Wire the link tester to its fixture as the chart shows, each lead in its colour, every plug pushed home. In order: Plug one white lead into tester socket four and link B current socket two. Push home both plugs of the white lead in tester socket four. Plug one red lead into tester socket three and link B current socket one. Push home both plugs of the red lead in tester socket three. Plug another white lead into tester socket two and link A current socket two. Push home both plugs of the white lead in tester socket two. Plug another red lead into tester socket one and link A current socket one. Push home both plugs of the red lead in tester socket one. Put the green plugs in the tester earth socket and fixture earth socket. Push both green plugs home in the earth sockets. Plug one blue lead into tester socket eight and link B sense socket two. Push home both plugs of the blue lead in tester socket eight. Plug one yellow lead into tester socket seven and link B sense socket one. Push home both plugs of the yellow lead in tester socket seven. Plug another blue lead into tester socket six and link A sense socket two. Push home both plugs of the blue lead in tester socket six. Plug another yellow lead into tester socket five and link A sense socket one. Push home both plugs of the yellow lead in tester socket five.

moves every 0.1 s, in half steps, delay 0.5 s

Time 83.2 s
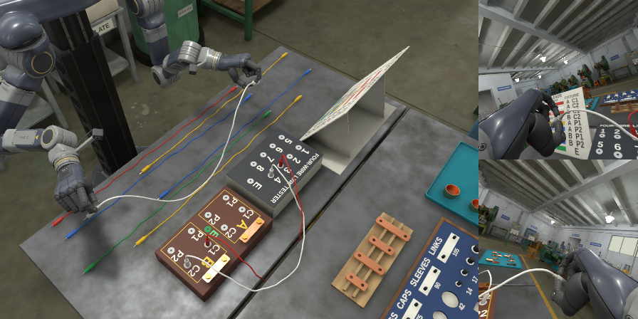C551 R415701368554565446506433426000t518536605i519557607m506545562r490543556l478542550e317720434 L513701483563564456426567493000t517464606i522443608m506455563r490457556l478458550e432745547

R578468440535496470500e572456461 L563470426466514532500t504481488i504519486
R579482436534494472500e572456470 L573482428469520529500
R582492435530492475500e575456477 L582492433472522528500
R585496438527492478500e579454482 L586498436474520526500
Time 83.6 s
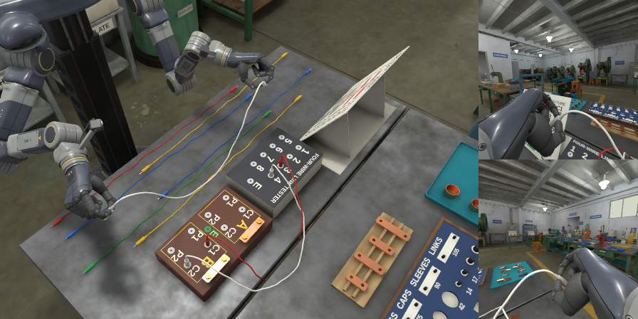C551 R434687357572560465488460409000t518537605i519557607m506545562r490543556l478542551e333710419 L522687462545560434412539475000t517464606i519443608m506455563r490457556l478458550e447734527

R587500445521492483500e586452488 L586500436480518521500
R592500452516494486500e594446496 L583500439483516516500
R594510475510498492500 L570510448489508510500
R592526504 L556524461495502503500
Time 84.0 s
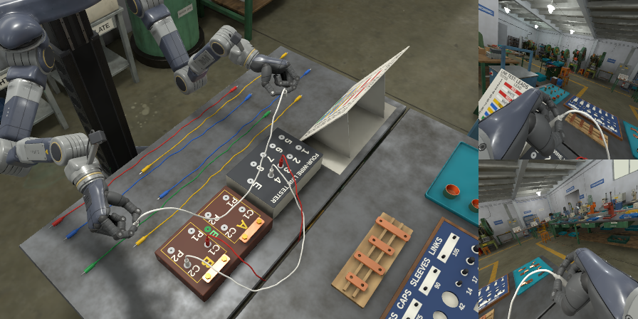C551 R453683343585550484488488401000t518537605i519557607m506545562r490543556l478542551e349700412 L538683444521551417402513483000t517464606i519443608m506455563r490457556l478458550e458721517

R581544530 L537540477
R569560545 L523552490
R558570555t503516491 L511562497502498499500t503482489i504518487
R552570560498502501500t502512494i503487491e531528523 L504564501t502486492i503514490m500500499
